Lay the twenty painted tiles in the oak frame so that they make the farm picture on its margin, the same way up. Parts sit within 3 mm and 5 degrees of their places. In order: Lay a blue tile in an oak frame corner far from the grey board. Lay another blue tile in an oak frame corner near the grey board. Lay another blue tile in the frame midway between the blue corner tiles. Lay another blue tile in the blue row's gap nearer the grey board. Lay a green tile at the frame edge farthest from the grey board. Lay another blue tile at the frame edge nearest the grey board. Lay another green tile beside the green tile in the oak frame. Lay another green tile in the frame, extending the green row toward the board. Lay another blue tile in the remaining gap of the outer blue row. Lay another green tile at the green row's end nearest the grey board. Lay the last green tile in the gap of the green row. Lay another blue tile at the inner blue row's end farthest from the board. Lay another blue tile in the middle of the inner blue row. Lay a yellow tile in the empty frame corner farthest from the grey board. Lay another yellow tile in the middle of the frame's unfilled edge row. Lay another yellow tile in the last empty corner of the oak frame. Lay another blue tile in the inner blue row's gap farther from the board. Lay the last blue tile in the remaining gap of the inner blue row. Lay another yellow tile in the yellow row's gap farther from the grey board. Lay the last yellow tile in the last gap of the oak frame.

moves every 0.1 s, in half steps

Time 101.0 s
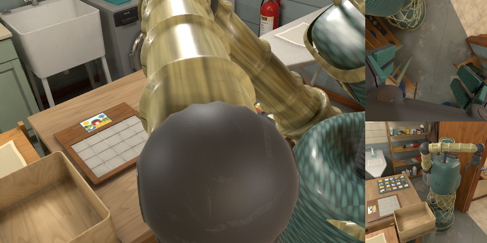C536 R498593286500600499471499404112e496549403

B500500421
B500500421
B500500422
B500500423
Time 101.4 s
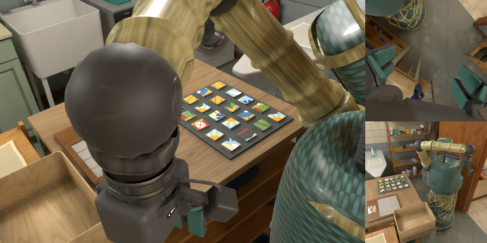C536 R484593309500600499449499414112e510549423

B500500426
B500500432
B500500437
B500500445
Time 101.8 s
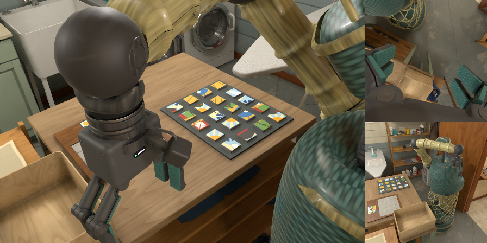C536 R476593330500600499432499427112e526549437

B500500451
R501500498 B500500460
B500500469
B500500478
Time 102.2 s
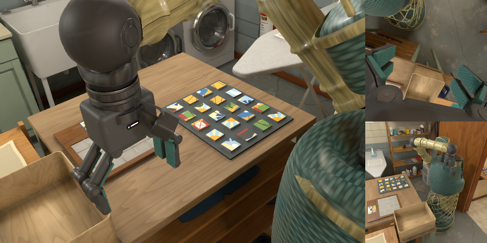C536 R474593342500600499424499435112e536549443

R501500498 B500500487
R501500498
hold
hold
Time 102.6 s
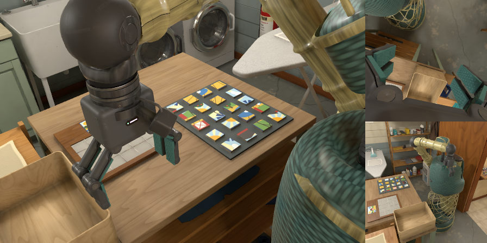C536 R474593344500600499423499436112e538549444

hold
hold
R503504505500504500460
R503510513501510498460
R508524529501520498460
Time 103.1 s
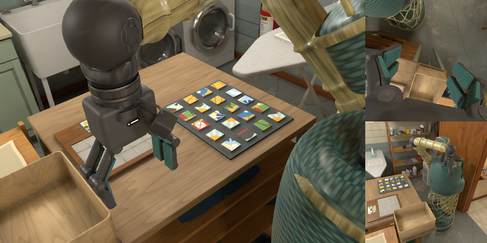C536 R474595345500600500421500439086e539549445

R512536545500530500475
R518548563500540500500
R522558577500546500500
R523564581500548500500
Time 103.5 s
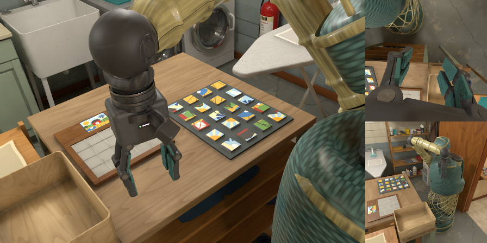C536 R478605358500600500407500463062e547548456

R523562581500550500500e561488550
R523560579500550500500
R525560582502548501500
R522558583502548501500
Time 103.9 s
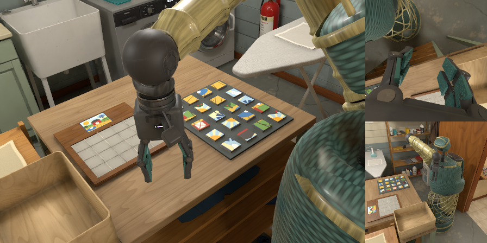C536 R483619376500600500400500501062e560546467

R521556581500548500500
R523556579500548500500
R523554581500548500500e556492524
R523554581502550499500
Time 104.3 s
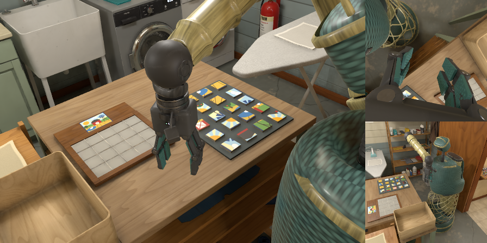C536 R488632394500600499407500537062e572545475

R523552581502550499500
R521550581502548501500
R521548581500548500500
R523548579500548500500
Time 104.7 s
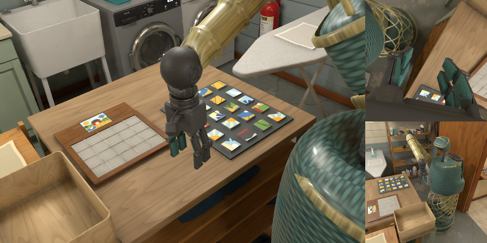C536 R493644412500600499428501569062e583545480

R523548581502548501500
R521544581502548501500
R522544579502548501500e541494503
R523542581502548501500e537494500
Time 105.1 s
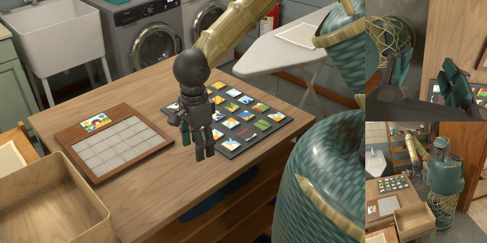C536 R498654430500600499458501591062e593545483

R523540579502548499500
R521538581502548501500
R521538581502548501500
R523534581502548501500
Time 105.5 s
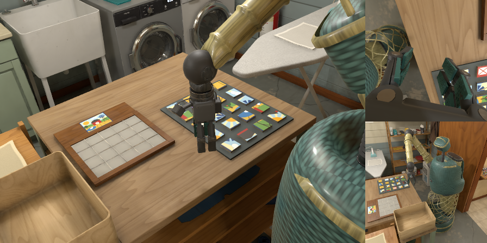C536 R503664448500600499494501600062e600545485

R523532581502548501500
R523532579502548499500e519496497
R522530579501548498500e516494494
R521526581502550501500e516496496
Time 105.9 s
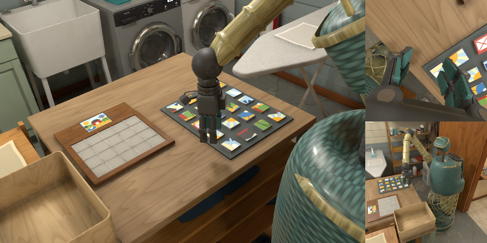C536 R508671466500600499531501595062e605545486

R521522581502550501500e515498500
R521524581502548499500e508498500
R519528580502546499500e502500499
R517524565502540501500e501500498
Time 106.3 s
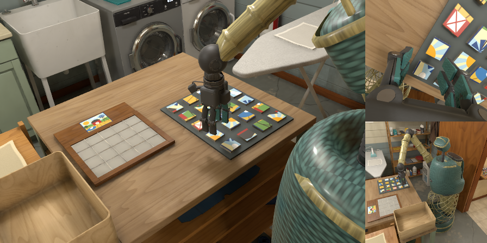C536 R513677484500600499564501577062e608545487

R512516547502530501500
R506508529502518499500
R503504513502508499500
hold
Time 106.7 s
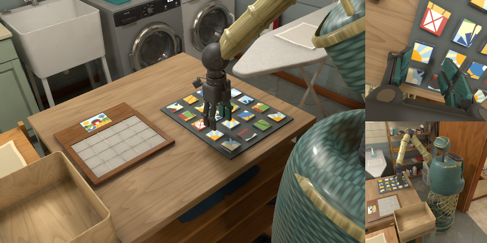C536 R515679491500600500575500566062e608545487

R500500500
R501500498500500500500
hold
hold
hold
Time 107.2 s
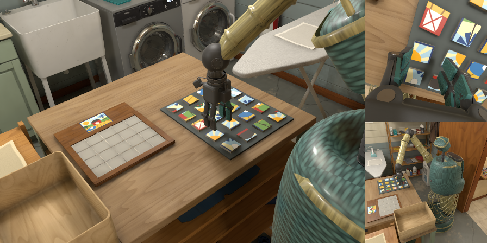C536 R515680491500600500575500566062e608545486

R487528494
R477552492
R483554495
R494538498
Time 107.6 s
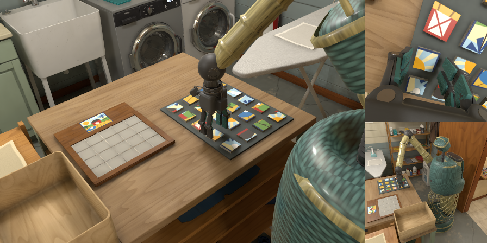C536 R512688490501600500575500566062e599548488

R502522499
R502514499
hold
R498502499
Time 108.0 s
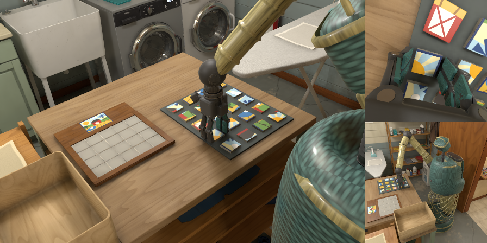C536 R512692490500600500575500566062e597549489

R500500500500500500485
hold
hold
hold
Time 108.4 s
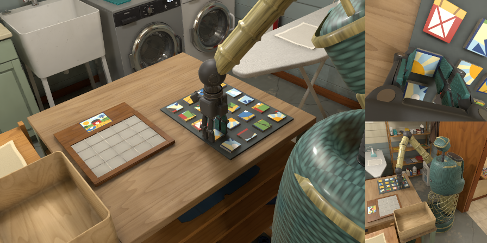C536 R512692490500600500575500566050e597549489

hold
R498500499500500500496
hold
hold
hold
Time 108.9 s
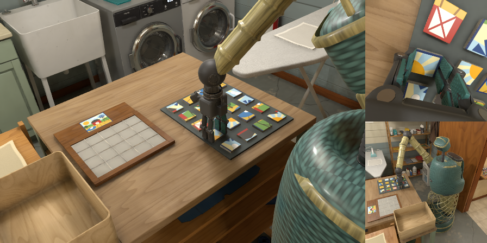C536 R512692490500600500575500566049e597549489

R494480498500496500500
R484460498500492500500
R465456499500484500500
R442464498500476500500e480506505
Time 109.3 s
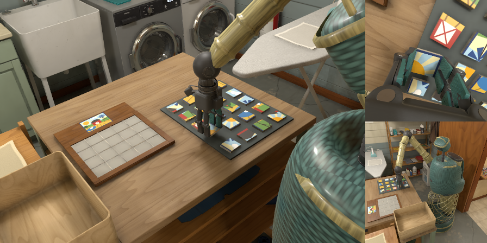C536 R507684490500600500569500573049e599549490

R418476498500470500500
R402484495500466500500
R397494496500464500500
R397500498499464502500
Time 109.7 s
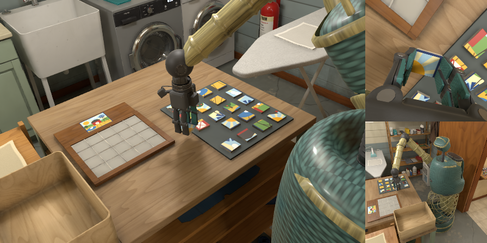C536 R485681490501600500548500588049e586554493

R395500496499462502500
R395500496499464502500e425540508
R395500496501464502500
R395500496501464502500
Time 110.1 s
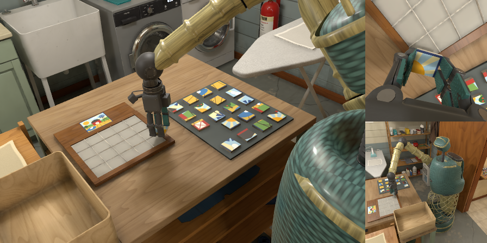C536 R462681489501600500521500598049e569564495

R397500496499464502500
R397502498499462502500
R397502498501462502500
R395500496501464502500
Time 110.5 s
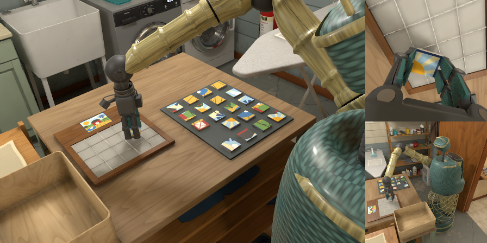C536 R439681488500600500493500600049e552576496

R395500496501464502500e420552480
R395500496499464502500e418554473
R397500496500464500500
R395500498502462501500
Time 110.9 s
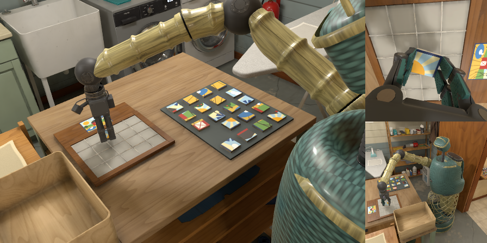C536 R417681488501600499466501594049e534589490

R395506498501462502500
R399512497501464502500
R416516497501470502500
R437516497501478502500
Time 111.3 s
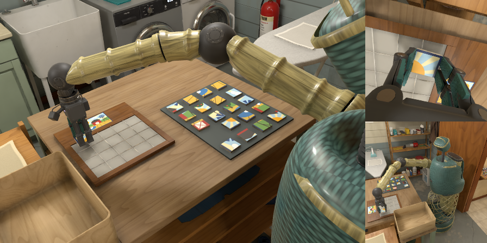C536 R397684487501600499444501583049e516606481

R463512500501486502500
R482506499501492502500
R494502500
R498498499502500501500
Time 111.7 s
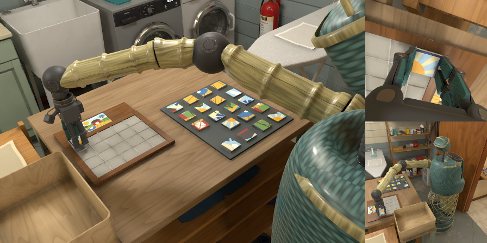C536 R393686487500600500439500580049e511611477

R500498500
hold
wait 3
R502498501
hold
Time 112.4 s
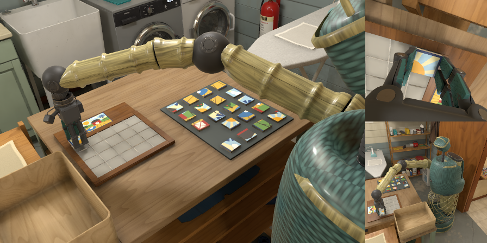C536 R393685487500600500440500580049e511611477

hold
hold
R504512499
R508522500
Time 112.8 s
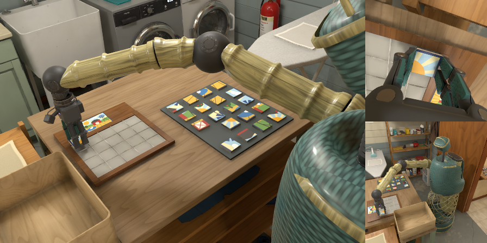C536 R393686487500600500440500580049e512611478

R506520502500498500500
R500514500
R499510498
R498508499
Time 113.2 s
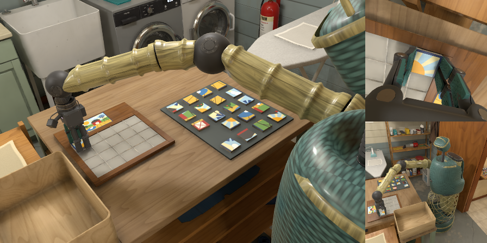C536 R394690487500600500439500579049e512612479

hold
hold
hold
R500500500500500500512
hold
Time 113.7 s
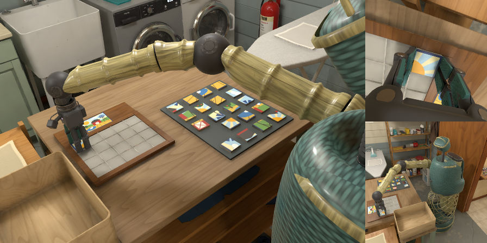C536 R394691487500600500439500579049e512613479

hold
hold
R504490499500502500500
R510476503500504500500
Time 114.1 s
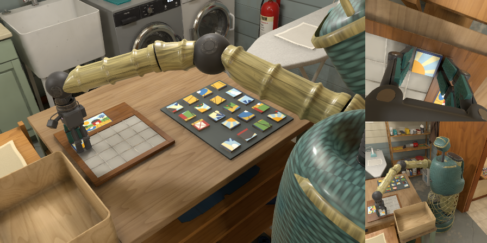C536 R394690487500600500439500580062e512612479

R524468509500508500500
R545468517500516500500e542450528
R570474526500522500500e561438542
R590482534500526500500e579434553
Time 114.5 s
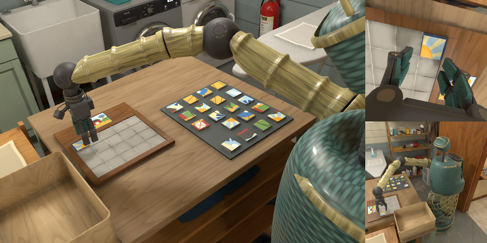C536 R403684491500600501449499586062e521602485

R602490537498528499500e588438556
R604496537498530499500
R604498535499530498500
R606500536499528498500
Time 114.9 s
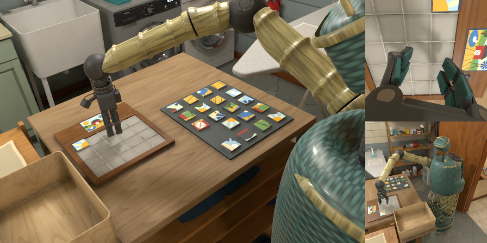C536 R426683499500600500469500595062e541589496

R604500537501528498500
R605498540500530500500e588456529
R606498538498530499500e587458524
R604498535499530498500
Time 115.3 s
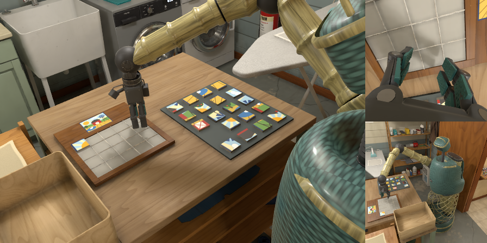C536 R449683507499600500490500600062e561580503

R604500537499530498500
R602500537501528498500
R604498537501528498500
R604498537501530498500
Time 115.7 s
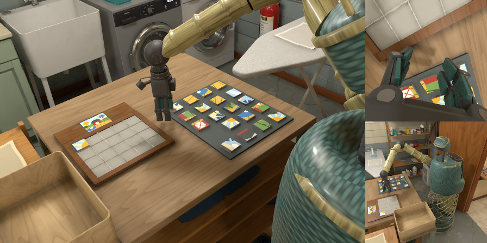C536 R472683515500600500513500599062e580573507

R602500537501530498500e586476505
R604500537501528498500e584476503
R602498537498528499500e587480501
R602498537498530499500e587484500
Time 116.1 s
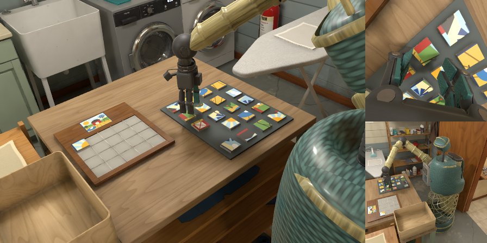C536 R495683523499600500534500594062e600568509

R604498537501530498500
R602498537501528498500
R602498537501528498500
R604498537501530498500
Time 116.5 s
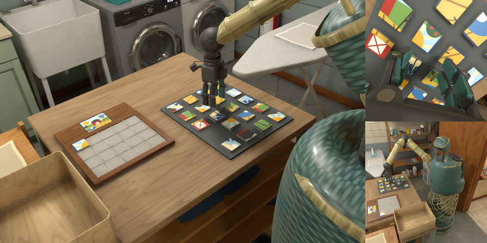C536 R518683531499600500555501584062e620566508

R604502537501530498500
R604510537501528498500
R590518534501526498500
R573522527501522498500e546504490
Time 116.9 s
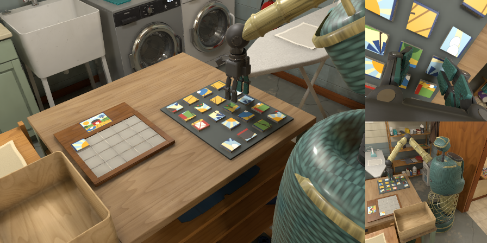C536 R540685539499600499572501570062e639568506

R548516520501514498500
R524510509501508498500
R510506503
hold
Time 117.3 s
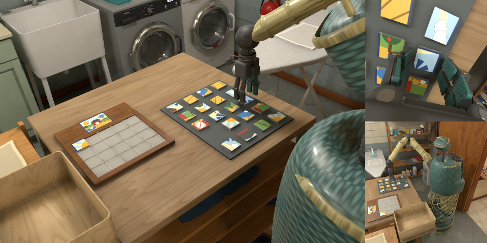C536 R547688541500600499576501564062e644568505

hold
hold
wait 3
R499498498
hold
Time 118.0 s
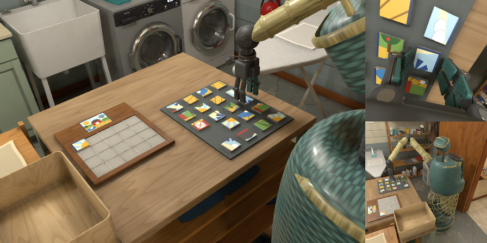C536 R547688541500600500576500565062e643568505

hold
hold
R498510499
R498520501
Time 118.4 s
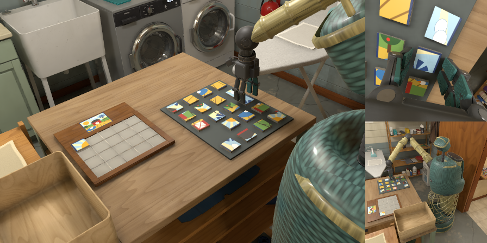C536 R547689541500600500576500565062e643568505

R498520501
R500514500
R501506498
hold
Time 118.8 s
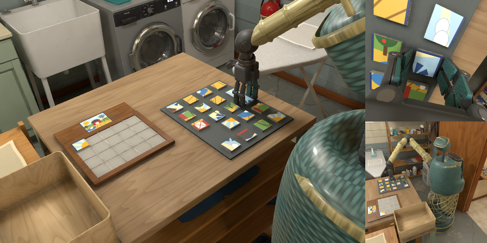C536 R547692541500600500576500565062e642570507

R500500500500500500485
R500500500
hold
hold
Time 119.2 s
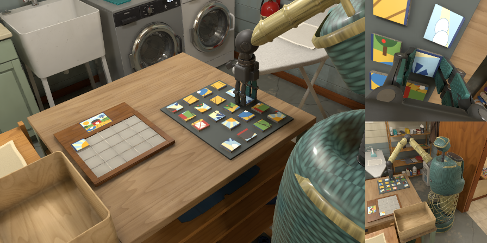C536 R547692542500600499576500564049e642570507

R499496498
R493478496500500500496
R483460495
R463456492
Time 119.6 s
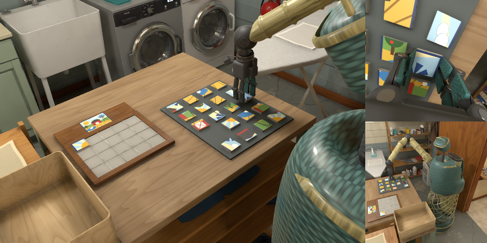C536 R544687541500600499576501564049e642568506

R441462488
R417474485501502498500
R400484480
R394494479
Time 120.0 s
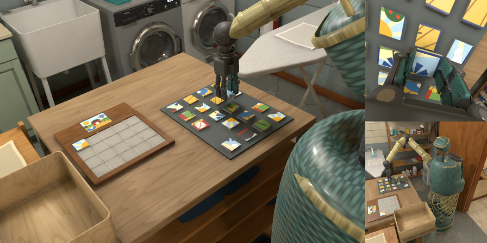C536 R525682537501600500577499564049e627564506

R392498478501502502500
R394500479e404498500
R394500479e403500498
R394500479e405506496
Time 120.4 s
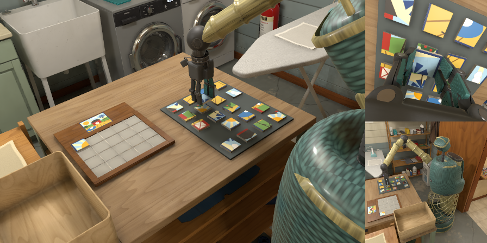C536 R502682533501600500578499563049e605564506

R394500479499502502500e406510494
R394500479
R392500478
R394500479
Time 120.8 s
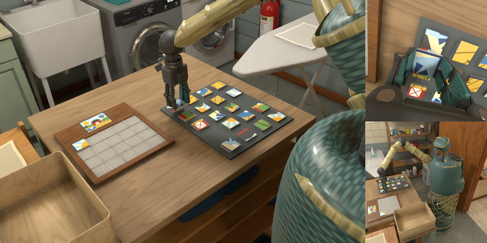C536 R478682528501600499578500562049e584567504

R395500481
R395500481501502502500
R394500479e409526477
R394506479e408532474
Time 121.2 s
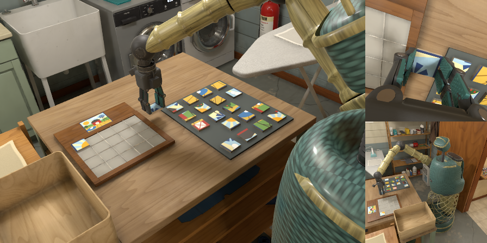C536 R455682523500600500579500562049e564573500

R398514480
R415520485500502500500
R437520489
R465516492
